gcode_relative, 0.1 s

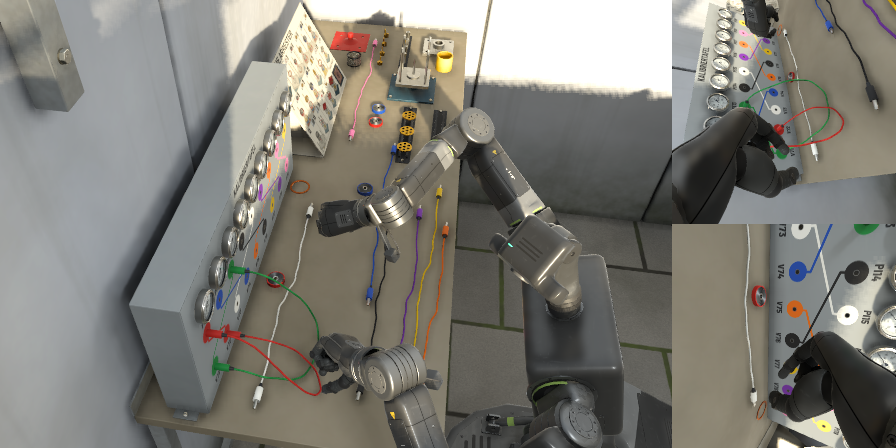R 592 -221 118, 26 -69 -68, 90 42 -9, 9, tips 15 30 124, 15 64 125, 6 44 74, -10 40 66, -22 39 60. L 527 230 187, 51 15 -85, -32 95 -2, 9, tips 15 -30 125, 15 -64 125, 6 -43 74, -10 -40 66, -21 -39 59. Base. Camera 408 823 1182, 12 -70 -71, -99 -16 0

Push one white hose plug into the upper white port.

T1 G91 G1 X12.8 Y-18.6 Z-7.8 A0.3 B-1.6 C-3.4 S8.5
T2 G91 G1 X-6.8 Y2.8 Z-1.2 A0.6 B-0.6 C1.0 S8.9
